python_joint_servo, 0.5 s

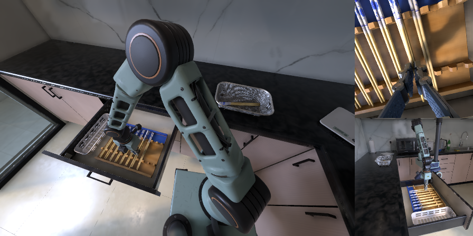R joints -47 42 26 114 -33 32 104, 194 411 684, 0 0 -100, -15 -99 0, 5. Torso joints 223. Base. Camera -8 145 1350, 58 8 -81, 14 -99 0
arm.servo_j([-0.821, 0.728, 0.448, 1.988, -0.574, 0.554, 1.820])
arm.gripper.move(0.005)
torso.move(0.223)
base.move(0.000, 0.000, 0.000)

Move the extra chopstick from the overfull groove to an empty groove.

arm.servo_j([-0.798, 0.688, 0.478, 1.991, -0.542, 0.593, 1.793])
arm.gripper.move(0.000)
